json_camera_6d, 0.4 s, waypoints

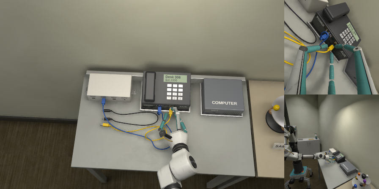R 128 82 1274, -7 -59 80, 92 -35 -18, 31, tips 0 -23 200, 17 10 199, -20 11 200. Base. Camera 1248, -1 -40 -92
{"arm": {"position": [0.128, 0.082, 1.274], "rotation": [-0.387, -0.727, -0.567, 0.919, -0.352, -0.176], "gripper": 0.031, "thumb": [0.000, -0.023, 0.200], "index": [0.017, 0.010, 0.199], "middle": [-0.020, 0.011, 0.200]}, "base": [0.000, 0.000, 0.000]}

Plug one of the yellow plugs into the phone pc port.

{"arm": {"position": [0.125, 0.090, 1.273], "rotation": [-0.454, -0.733, -0.506, 0.891, -0.367, -0.268], "gripper": 0.030, "thumb": [0.000, -0.023, 0.199], "index": [0.017, 0.010, 0.200], "middle": [-0.019, 0.011, 0.200]}, "base": [0.000, 0.000, 0.000]}
